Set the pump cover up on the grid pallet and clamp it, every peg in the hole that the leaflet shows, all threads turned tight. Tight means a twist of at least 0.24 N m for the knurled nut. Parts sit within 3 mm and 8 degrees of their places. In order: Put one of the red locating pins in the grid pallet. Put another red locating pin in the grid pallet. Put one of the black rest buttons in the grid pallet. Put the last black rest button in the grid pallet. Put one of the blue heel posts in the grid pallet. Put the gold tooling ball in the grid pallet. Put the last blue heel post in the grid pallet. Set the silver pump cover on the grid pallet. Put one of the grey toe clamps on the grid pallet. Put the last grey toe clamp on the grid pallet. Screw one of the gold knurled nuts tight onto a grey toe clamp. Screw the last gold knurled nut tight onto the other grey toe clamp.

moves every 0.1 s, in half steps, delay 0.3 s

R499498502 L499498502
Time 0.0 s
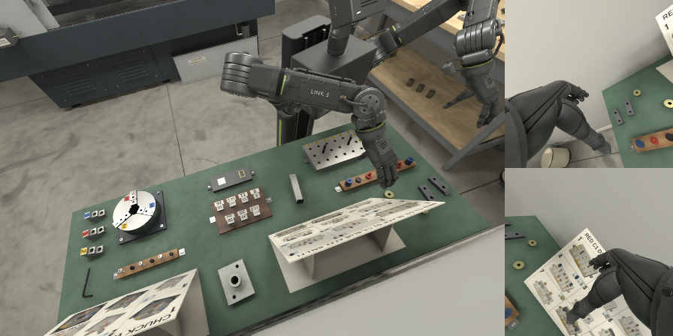C556 R572634335500600500555500417081t513490603i518589604m503590605r489590602l476588586e486581374 L645628375500600500445500583081t513510603i518411604m503410605r489410602l476412586e666580463

hold
Ri501500500r500491501l500498501
Rm501500500r500464495l502480506
Ri502500500m502500500r502447472l505455497
Rr502459456l506450473
Rr502482464l503470461
Rl502491470
Rl500500487
Rr500501496
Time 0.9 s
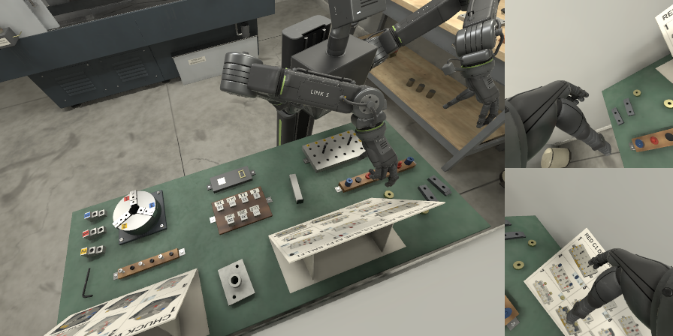C556 R572634335500600500555500417081t513490603i520589604m505590605r491536575l481541581e486581374 L645628375500600500445500583081t513510603i518411604m503410605r489410602l476412586e666580463

Rr500500498
Rr500500498 Li501500500r500509501l500502501
Rr500500499 Lm501500500r500536496l502520506
Li502500500m502500500r502553473l505545497
Lr502542457l506551473
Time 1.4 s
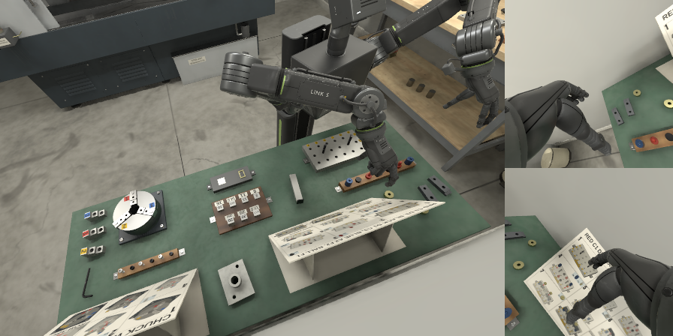C556 R572634335500600500555500417081t513489603i520589604m505590605r492534556l482532551e486581374 L645628375500600500445500583081t513510603i518411604m503410605r489410602l476412586e666580463

Lr502518463l503530461
L500500502l502508470
Ll500500489
Lr500500496l500500496
R500496502 L501496504r500500498l500500498
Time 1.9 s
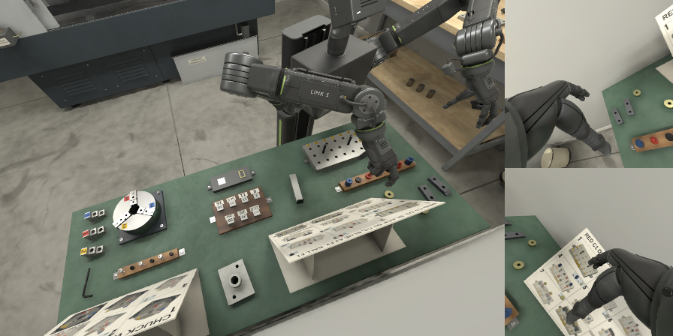C556 R572634335500600500555500417081t513489603i520589604m505590605r492533556l482532551e486581374 L645628375500600500445500583081t513510603i520411604m505410605r491467563l482468564e666580463

R500486502e502486500 L499486504e500488500
R500472502e502470500 L499470502r500499499e500472500
R499456504e502456500 L499454502e500458498
R499442504e502450500 L499442502e500450498
R499436504e502448500 L499438502e500448500
